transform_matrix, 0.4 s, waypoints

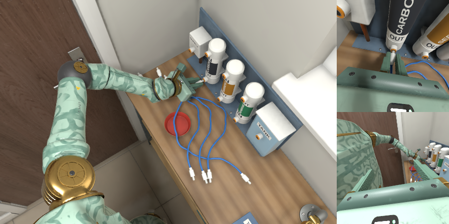R 309 -88 367, -21 98 -7, 98 21 3, 110. L 541 503 62, 81 9 -58, 10 -99 -2, 14. Base. Camera 249 21 1103, 12 37 -92, 90 -43 -6
right matrix: -0.042 0.978 -0.206 0.309 0.062 0.208 0.976 -0.088 0.997 0.028 -0.070 0.367; gripper: 0.110
left matrix: 0.575 0.099 0.812 0.541 0.044 -0.995 0.090 0.503 0.817 -0.016 -0.577 0.062; gripper: 0.014
base: 0.000 0.000 0.000

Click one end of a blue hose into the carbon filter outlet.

right matrix: -0.041 0.978 -0.206 0.309 0.062 0.209 0.976 -0.088 0.997 0.027 -0.070 0.367
left matrix: 0.574 0.101 0.813 0.555 0.048 -0.995 0.090 0.503 0.818 -0.013 -0.576 0.062; gripper: 0.000
base: 0.001 0.000 0.000
